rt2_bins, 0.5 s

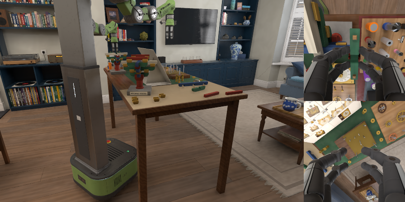R 670 -194 1168, 0 0 -100, 90 43 0, 28, tips 18 -22 147, 18 22 146, -18 22 146, -18 -22 146. L 557 406 1032, 0 0 -100, 57 82 0, 13, tips 18 14 146, 18 -15 146, -18 -14 146, -18 15 146. Base. Camera -766 -1085 1158, 75 57 -33, 60 -80 -1

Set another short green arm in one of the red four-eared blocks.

0 128 128 128 128 128 128 198 128 128 128 128 128 128 128 128 128 128 128 128 128 129 126 128 128 128 254 128 131 129 128 122 130 128 122 130 128 132 129 128 128 128
